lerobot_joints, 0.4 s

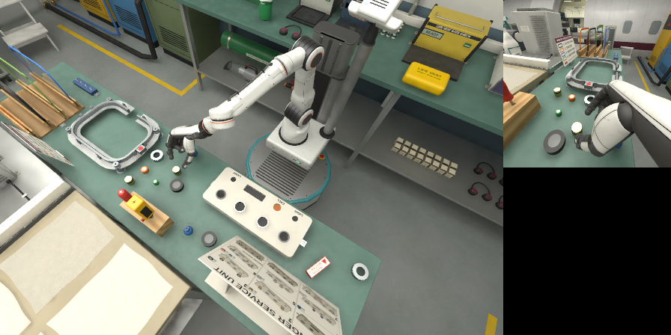R joints 16 1 105 -56 48 98, 653 -253 74, 55 0 -84, 1 -100 0, 31, tips 22 30 177, 22 103 178, 9 62 106, -14 57 94, -30 56 84. Torso joints 272. Base. Camera 902 294 926, -41 -28 -87, -58 81 1
{"j1.pos": 15.6, "j2.pos": 0.7, "j3.pos": 105.2, "j4.pos": -56.4, "j5.pos": 48.2, "j6.pos": 97.6, "grip.pos": 23, "thumb_x.pos": 21.6, "thumb_y.pos": 29.8, "thumb_z.pos": 176.6, "index_x.pos": 21.8, "index_y.pos": 103.5, "index_z.pos": 177.9, "middle_x.pos": 8.7, "middle_y.pos": 61.5, "middle_z.pos": 105.7, "ring_x.pos": -14.1, "ring_y.pos": 56.7, "ring_z.pos": 94.1, "little_x.pos": -29.9, "little_y.pos": 55.7, "little_z.pos": 84.3, "t1.pos": 271.7, "forward.pos": 0.0, "left.pos": 0.0, "turn_left.pos": 0.0}

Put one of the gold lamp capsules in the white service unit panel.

{"j1.pos": 14.9, "j2.pos": 4.7, "j3.pos": 105.0, "j4.pos": -59.2, "j5.pos": 45.6, "j6.pos": 103.3, "grip.pos": 23, "thumb_x.pos": 21.6, "thumb_y.pos": 29.3, "thumb_z.pos": 176.6, "index_x.pos": 21.7, "index_y.pos": 103.4, "index_z.pos": 177.8, "middle_x.pos": 8.6, "middle_y.pos": 61.7, "middle_z.pos": 106.3, "ring_x.pos": -14.2, "ring_y.pos": 56.8, "ring_z.pos": 94.4, "little_x.pos": -30.1, "little_y.pos": 55.7, "little_z.pos": 84.0, "t1.pos": 271.7, "forward.pos": 0.0, "left.pos": 0.1, "turn_left.pos": 0.0}
